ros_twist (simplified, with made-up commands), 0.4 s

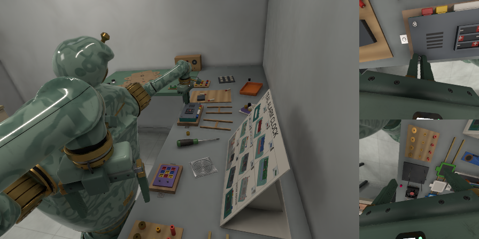R 346 -182 1082, -1 0 -100, 82 57 -1, 110. L 145 665 857, 0 1 -100, -19 -98 -1, 8. Base. Camera 598 -350 1404, -39 76 -51, 91 39 -12

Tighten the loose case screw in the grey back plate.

right_twist: {linear: {x: 0.000, y: 0.000, z: 0.000}, angular: {x: 0.00, y: 0.00, z: 0.00}}
right_gripper: {position: 0.110}
left_twist: {linear: {x: -0.001, y: -0.003, z: -0.012}, angular: {x: 0.00, y: 0.00, z: 0.00}}
left_gripper: {position: 0.000}
cmd_vel: {linear: {x: 0.000, y: 0.000}, angular: {z: 0.000}}
